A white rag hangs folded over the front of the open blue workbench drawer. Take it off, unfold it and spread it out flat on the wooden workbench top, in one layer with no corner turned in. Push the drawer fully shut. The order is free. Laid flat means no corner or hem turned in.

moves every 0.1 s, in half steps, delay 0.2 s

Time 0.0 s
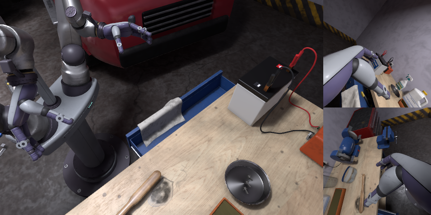C553 R426620315569560460429546446106t516488636i528615637m506616638r482616634 L472624418557516420418509443106t517512636i528385637m505384638r482384634

hold
Lm500501500
Lm500519500r501510502
Lm500542495r504541499
Lm500565476r506569479
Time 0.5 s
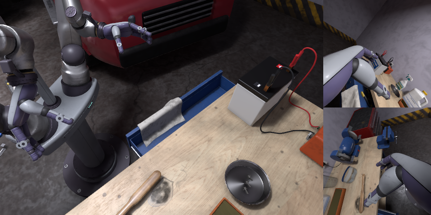C553 R426620315569560460429546446106t516488636i528615637m506616638r482616634 L472624418557516420418509443106t517512636i528385637m506385638r482384634

Li500501500m500560461r505570459
Lr503543463
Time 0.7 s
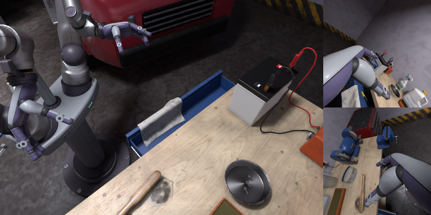C553 R426620315569560460429546446106t516488636i528615637m506616638r482616634 L472624418557516420418509443102t517512636i528385637m505403638r484397636

hold
Lm500504494r500505490
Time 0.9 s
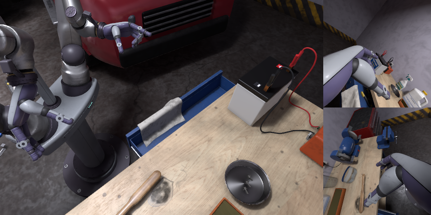C553 R426620315569560460429546446106t516488636i528615637m506616638r482616634 L472624418557516420418509443075t517512636i528386637m506456610r489459608

Lr500504491
Rm500498500 Lr500503493
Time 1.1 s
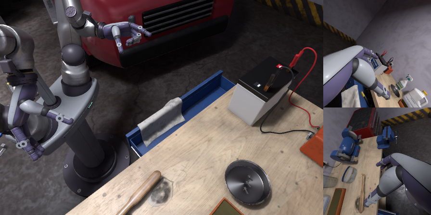C553 R426620315569560460429546446106t516488636i528615637m505616638r482616634 L472624418557516420418509443072t517512636i528386637m506462600r489466597

Rm500480500r501490502
Rm500458495r504459498
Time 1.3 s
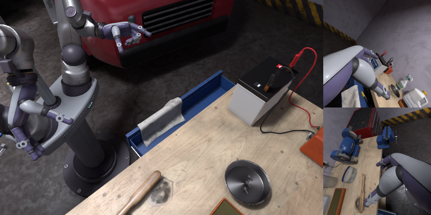C553 R426620315569560460429546446106t516488636i528615637m505616638r482616634 L472624418557516420418509443071t517512636i528386637m506464599r489469591

Rm500436476r506431479
Rm500440461r505431459
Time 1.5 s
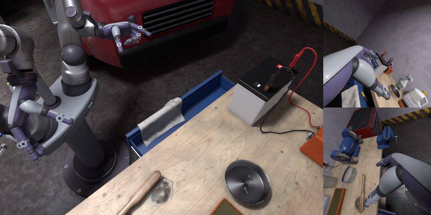C553 R426620315569560460429546446106t516488636i528615637m505605638r483610635 L472624418557516420418509443071t517512636i528386637m506464599r489469589

Rr503457464
Rr501482473
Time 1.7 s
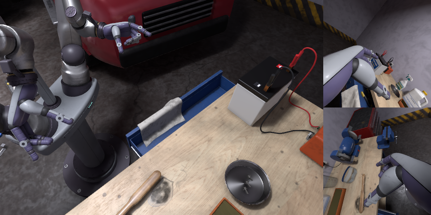C553 R426620315569560460429546446084t516488636i528615637m506562626r487562626 L472624418557516420418509443071t517512636i528386637m505464599r489470589

Rr500494486
Ri500499500r500497492 Li500501500
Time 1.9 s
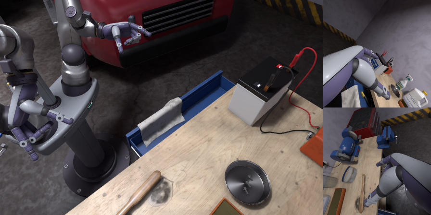C553 R426620315569560460429546446072t517488636i528615637m505538602r489535599 L472624418557516420418509443071t517512636i528386637m506464599r489470589

R510516519502500498500t500505501i500495501m500500499 L512514503501502504500t500495501i499508501
R524538547505502495500i499493501 L527534509505504511500
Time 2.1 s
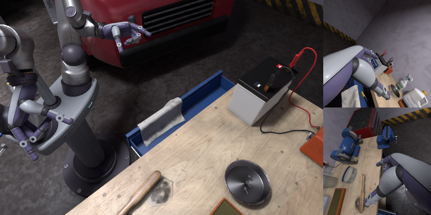C553 R426620315569560460429546446072t517488636i528615637m506537599r489532592 L472624418557516420418509443071t517512636i528386637m506464599r489470589

R536554567507502495500t500510501i499489501 L539548513506506515500t500490501i499512501
R536558567507502495500t500512500i499488500 L539550513506506515500t500487500i500506500
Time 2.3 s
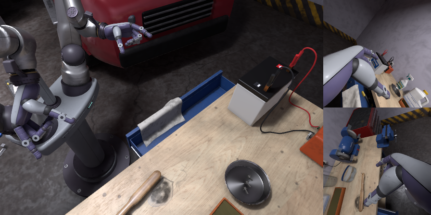C553 R427622317569560460429547447070t517489636i528613638m505536599r489531589 L473625418557517419418508444069t517511636i528388638m505464599r489470589

R534560565507500493500t500512500i499489500 L537552511506506517500t500488500i499509500
R534562567509500493500t500511500i499490500 L537554511506506517500t500489500i499511500
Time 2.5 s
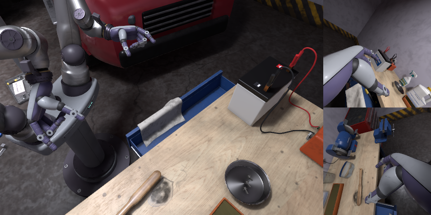C553 R432629326571559461430550449059t517496637i527605639m505536598r489531589 L478632420553523418416504447058t517504637i527397638m505464599r489470589

R532562564509500493500t500512500i499489500 L537554511506504515500t500488500i499511500
R531564562509500493500t500512500i499490500 L537554513506504515500t500488500i499511500
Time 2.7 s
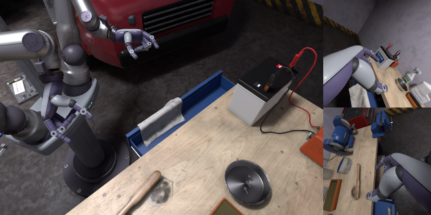C553 R435636333572558462431553450047t517504637i527598638m506536598r489531589 L481638421549528417414500449047t517496637i527401638m505464599r489470589

R529564558509502495500t500511500i499490500 L535554512506504515500t500490500i499511500
R531564558507502495500t500510500i500495500 L533556510506504515500t500501500i500502500
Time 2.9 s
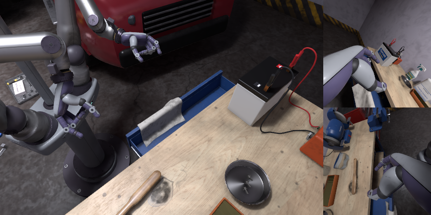C553 R439643340574557463433556452037t517511637i526591639m506536598r489531589 L485644422546532417413496450036t517489637i526409638m506464599r489470589

R529566556507500495500t500509500i500494500 L531558510506504513500t500491499i499510498m500501498r500500497
R528566554507500495500t500507500i500494500 L531558510504504513500t499500500i500504500m500499500r500500499
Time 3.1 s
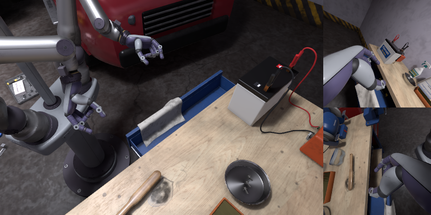C553 R441648345574557464433558454030t517516637i526587639m505536598r489531589 L488648423543535417413493452029t517484637i526414638m505464599r489470589

R526566552507500495500t500502500i500493500 L531558510504504513500t500494500i500505500m500499500
R524566549509500495500t500503500i500494500 L529558510506504513500t500497500i500503500m500499501r500500501
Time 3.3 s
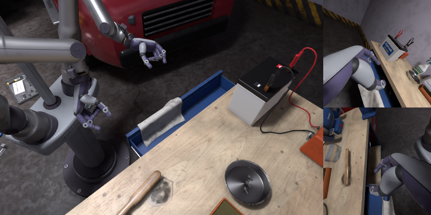C553 R445655351575556464434561456023t517521637i525584639m506536598r489531589 L491655424539539417412489453028t517484637i525416638m506464598r489470588

R524568549509500495500t500508499i499490498m500499498r500499498 L527558509506506513500t500496500i499504500
R524572549507500495500t500502500i500499500m500500501r500500499 L527560509504506515500t500496500
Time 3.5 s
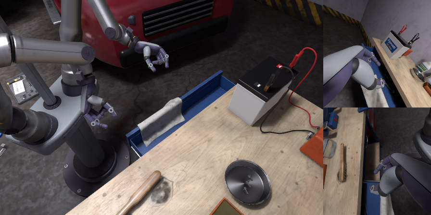C553 R448664358576555465435564458017t517524637i525578639m505536598r489531589 L495663425535543417412485455022t516480637i525420638m506463598r489470587

R524578549507500493500i500501500m500500501 L527566511504504515500t500496500
R524582549507500493500r500500501 L527568511506504513500t500491498i499508498m500501498r500500499
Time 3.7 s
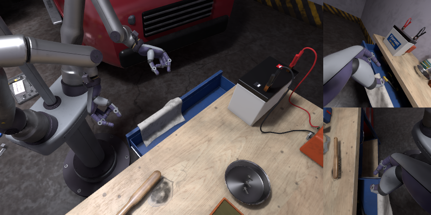C553 R451672364577554467437566460010t517528637i524573638m506536598r489530588 L498669426530547417412481457018t517478637i525423638m506463599r489470588

R524584551507500495500r500500501 L529570512506504513500t500498500i500499500m500501500r500500501
R524586551509500495500 L527570511506504515500t500495499i499506499m500501499r500500499
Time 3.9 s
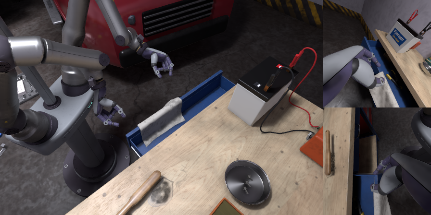C553 R454681369579552467438569462012t517527637i525575638m506536599r489531587 L501677427526549417412477459015t517475637i525424638m505463599r489470588

R521582543507502495500 L523568509504504513500t500503501i500496501m500500501r500500501
R518576536507500495500 L521564507505504511500
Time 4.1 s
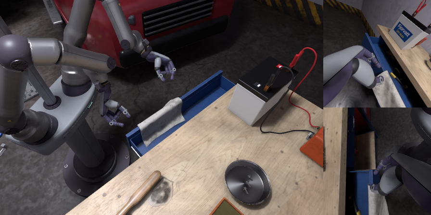C553 R457690375580552468440571464013t517527637i525576638m506536599r489531588 L504684428522553418412473460010t517472636i524427637m505464598r489470588

R513566528 L518556504503502508500
R508558519504500499500 L512550501503502506500t500501500
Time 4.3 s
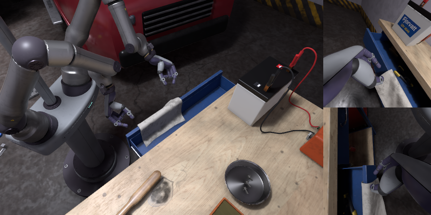C553 R459699379580551468441573466013t517527637i525576638m506536599r489531588 L506692429518555418413470461010t517472636i524427638m506464598r489470588

R505544511 L508540501
R504532502502500498500 L504530499502500502500
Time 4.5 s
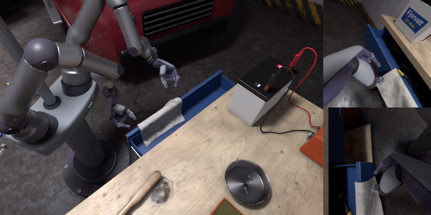C553 R460706382581550470442574467013t517526637i525576638m506536599r489531588 L508698429515556419414468461013t516474637i525425638m505464598r489470588

R502518498 L502520498
R500508498
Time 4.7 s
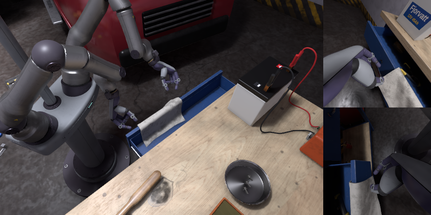C553 R461710383581550470442575468013t517526637i525576638m505536599r489531588 L508702429514557419414467462013t516474637i525424638m505464598r489470588

hold
hold
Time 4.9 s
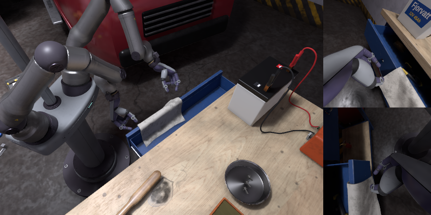C553 R461712383581550470442575468013t517526637i525576638m506536599r489531588 L509703429514557419414467462013t516474637i525424638m506464598r489470588

R502500498 L499502496
R519510494 L497512477
R533520490 L497524459
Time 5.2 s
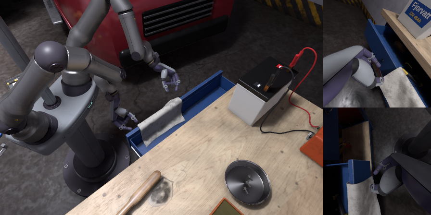C553 R461712382581550470442575468013t517526637i525576638m506536599r489531588 L509703429514557419414467461013t516474637i525424638m506464598r489470588

R533522490 L497526457
R527518491 L498520468
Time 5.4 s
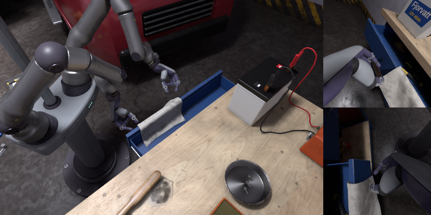C553 R462713382581550470442575468013t517526637i525576638m506536599r489531588 L508705427514557419414467461013t516474637i525424638m505464598r489470588

R523514493 L501516476
R517512494 L502512482
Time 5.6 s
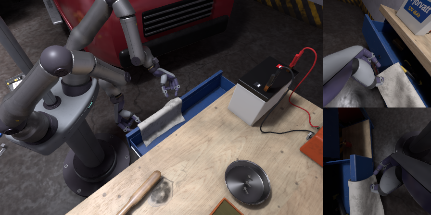C553 R466715381581550470442575468013t517526637i525576638m506536599r489531588 L508707423514557419414467461013t516474637i525424638m505464598r489470588

R511506495 L501508488
R508506497 L501506490
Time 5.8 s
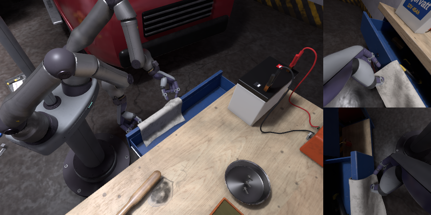C553 R469717380581550470442575468013t517526637i525576638m506536599r489531588 L508709419514557419414467461013t516474637i525424638m506464598r489470588

hold
hold
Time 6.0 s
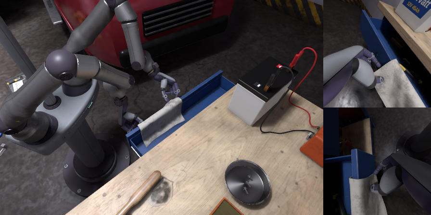C553 R470718380581550470442575468013t516526637i525576638m505536599r489531588 L508710418514557419414467461013t516474637i525424638m506464598r489470588

Rt501503500i499497500 Lt500498500i500502500
Rt501505500i499495500 Lt500495500i500504500
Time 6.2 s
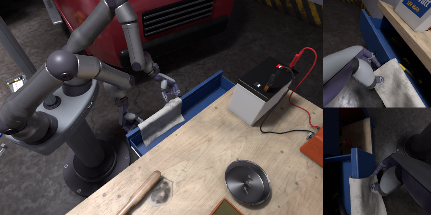C553 R471718380581550470442575468013t515527637i525576638m506536599r489531588 L508711417514557419414467461013t516474637i525424638m506464598r489470588

Rt501505500i499494500 Li500505500
R502500498500500502500t501505500i499494500 Lt500496500i500505500
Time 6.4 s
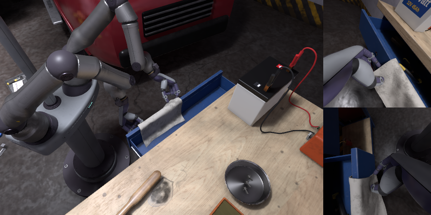C553 R471718380581550470442575468012t515527637i525575638m505536599r489531588 L508711417514557419414467461013t517474637i525425638m505464598r489470588

Rt501505500i499494500 Lt500496500i500505500
Ri499494500 Li500505500
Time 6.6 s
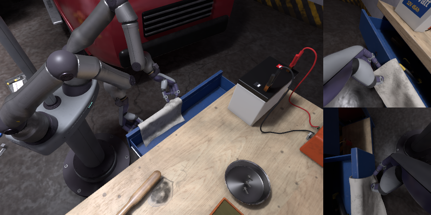C553 R471718380581550470442575468007t515530637i524572638m506536599r489531588 L508711417514557419414467461008t517470637i524428638m506464598r489470588

Rt501505500i499494500 Lt500497500i500505500
Rt501505500i499494500 Lt500497500i500505500
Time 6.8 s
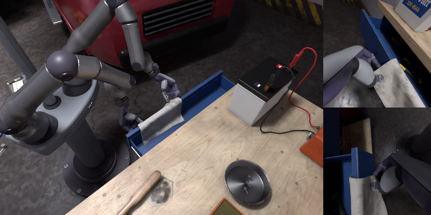C553 R471718380581550470442575468003t515533637i524568638m506536599r489531588 L508711417514557419414467461005t517468637i524431638m505464598r489470588

Rt501505500i499493500 Lt500496500i500505500
Rt501506500i500493500 Lt500496500i500505500
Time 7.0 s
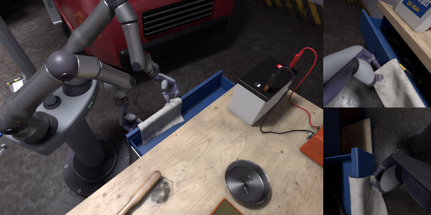C553 R471718379581551470442575468000t516535637i524565639m506536599r489531588 L508711417514557419414467461001t517466637i524434638m506464598r489470588

Rt500506500i499493499 Lt500496500i500505500
Rt500507499i499492498 Lt500496500i500505500
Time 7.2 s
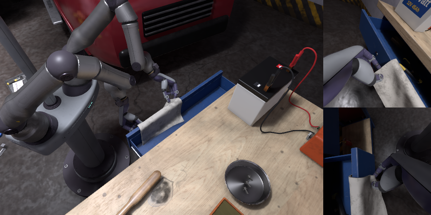C553 R471718379581551470442575468000t516536637i523563639m505537599r489531588 L508711417514557419414467461000t517465637i524436638m505464598r489470588

Rt500509499m500499499 Lt499495500i499505500
Rt500510498 Lt499495500i499505500
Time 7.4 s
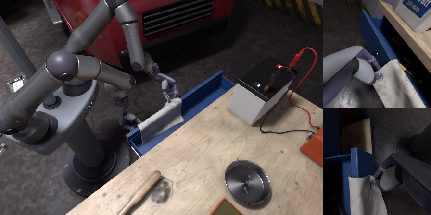C553 R471718379581551470442575468000t516537638i523558639m505537600r489531588 L508711417514557419414467461000t517463637i523440638m506464599r489470588

Ri500498499 Lt499494500i499505499
Rt501511497i499492497m500498498r500500499 Lt499492499i499505498
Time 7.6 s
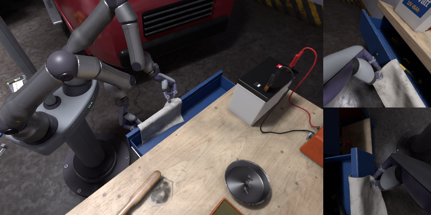C553 R471718379581551470442575468000t516537638i523556639m506537600r489531588 L508711417514557419414467461000t517462637i523442638m506463599r489470588

Rt502517494i499485494m500498495r500499495 Lt499491499
Rt502522492i498480491 Lt500490498
